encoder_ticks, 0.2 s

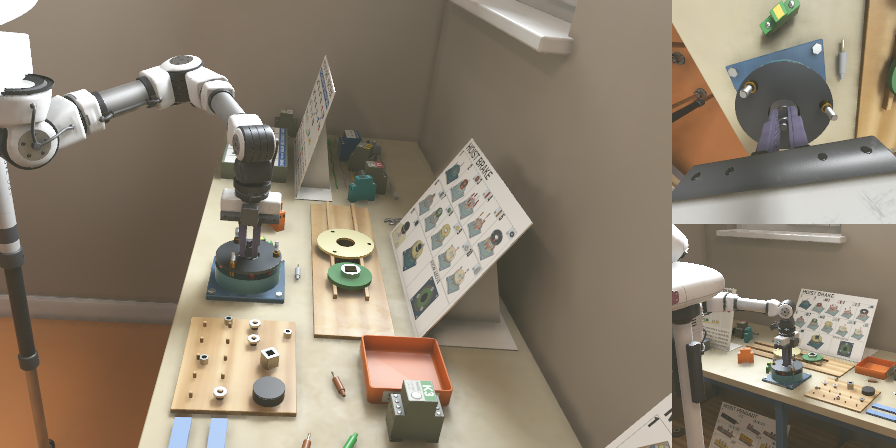R joints -43 103 90 112 78 86 24, 683 -109 74, 0 0 -100, 100 -4 0, 12. Torso joints 608. Base. Camera 692 -1167 684, 13 88 -45, 99 -9 11
1559,3220,3068,3325,2936,3021,2316,12,608,0,0,2048

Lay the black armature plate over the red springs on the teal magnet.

1558,3224,3061,3324,2929,3025,2317,12,608,0,0,2048
